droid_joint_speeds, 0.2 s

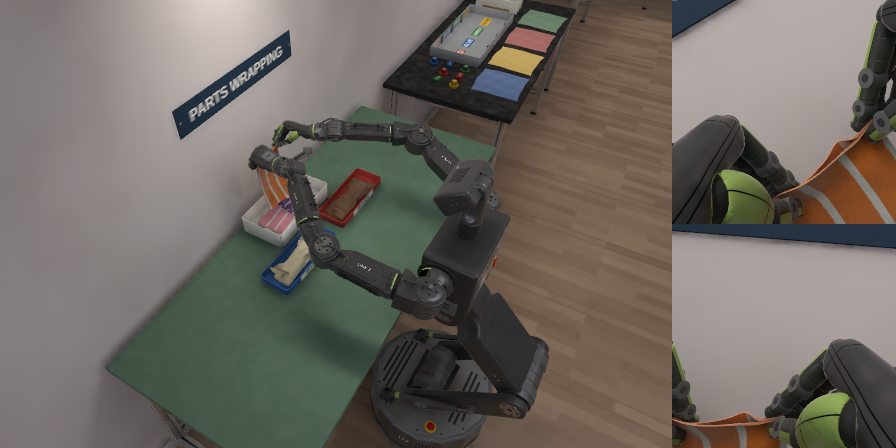R joints 110 20 -108 53 78 -15 67, 776 -66 341, 52 57 -64, 82 -13 55, 0, tips 13 40 125, 22 50 126, 3 52 126, -13 46 122, -28 49 109. L joints 97 10 -73 50 43 -45 50, 775 27 321, 56 -21 -80, -81 4 -58, 0, tips 14 -37 125, 21 -50 125, 4 -48 126, -12 -47 121, -27 -49 109. Torso joints 345. Base. Camera -171 995 1407, 38 -57 -73, -84 -54 -1

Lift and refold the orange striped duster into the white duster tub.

[-0.20, -0.16, 0.05, -0.39, 0.30, 0.25, -0.52, 1.00, 0.000, 0.000, 0.000, 0.000, 0.000, 0.000, 0.000, 0.000, 0.000, 0.000, 0.000, 0.000, 0.000, 0.000, 0.000, -0.09, -0.15, -0.02, -0.34, -0.21, 0.32, 0.03, 1.00, 0.000, 0.000, 0.000, 0.000, 0.000, 0.000, 0.000, 0.000, 0.000, 0.000, 0.000, 0.000, 0.000, 0.000, 0.000, 0.000, 0.000, 0.000, 0.00]
